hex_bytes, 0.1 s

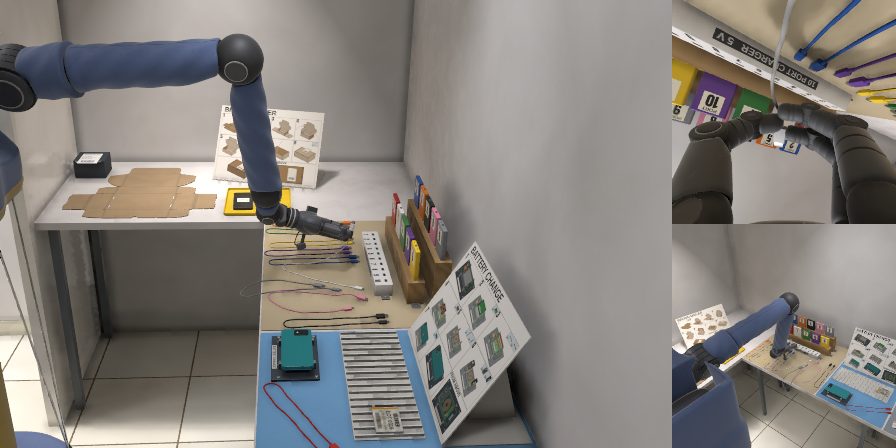R 65 918 1936, 91 35 20, -32 32 89, 0, tips 0 -12 159, 15 2 160, -15 13 161. Base. Camera 1012, 1 42 91, 100 -3 0

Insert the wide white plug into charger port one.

7CD83181983B7B4652FFF800800800800800800800800800800800800
